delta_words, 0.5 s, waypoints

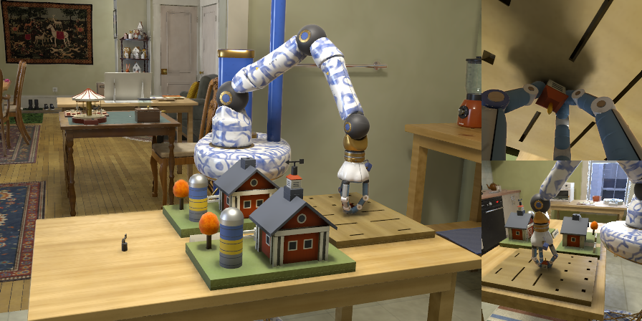R 344 470 1545, 0 100 0, 33 0 -94, 15, tips 0 -31 146, 6 5 145, -6 5 146. Base. Camera 488, 0 21 98, 100 -2 0

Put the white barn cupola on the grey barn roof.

R left 148 up 125 near 18 ccw 1 close 15t500514495i490491492m508493494 B500500500
